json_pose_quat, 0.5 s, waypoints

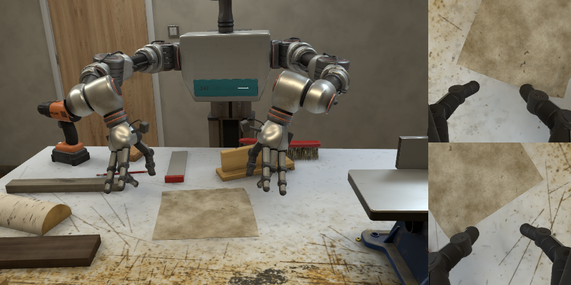R 776 -159 111, 14 38 -92, 93 -37 -1, 51, tips 0 -35 145, 23 100 131, 0 33 147, -23 103 129. L 769 137 113, 17 -36 -92, -90 -43 0, 50, tips 0 35 145, 23 -100 132, 0 -33 147, -23 -100 132. Base. Camera 1655 158 535, -93 -13 -35, -12 99 -4
{"right": {"position": [0.776, -0.159, 0.111], "rotation": [0.119, -0.810, -0.550, -0.167], "gripper": 0.051, "thumb": [0.000, -0.035, 0.145], "index": [0.023, 0.100, 0.131], "middle": [0.000, 0.033, 0.147], "ring": [-0.023, 0.103, 0.129]}, "left": {"position": [0.769, 0.137, 0.113], "rotation": [0.107, 0.827, -0.524, 0.171], "gripper": 0.050, "thumb": [0.000, 0.035, 0.145], "index": [0.023, -0.100, 0.132], "middle": [0.000, -0.033, 0.147], "ring": [-0.023, -0.100, 0.132]}, "base": [0.000, 0.000, 0.000]}

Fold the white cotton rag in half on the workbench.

{"right": {"position": [0.772, -0.104, 0.050], "rotation": [0.113, -0.782, -0.598, -0.134], "thumb": [0.000, -0.036, 0.145], "index": [0.023, 0.104, 0.127], "middle": [0.000, 0.034, 0.146]}, "left": {"position": [0.747, 0.096, 0.052], "rotation": [0.092, 0.848, -0.500, 0.147], "thumb": [0.000, 0.034, 0.145], "index": [0.023, -0.103, 0.128], "ring": [-0.023, -0.103, 0.128]}}
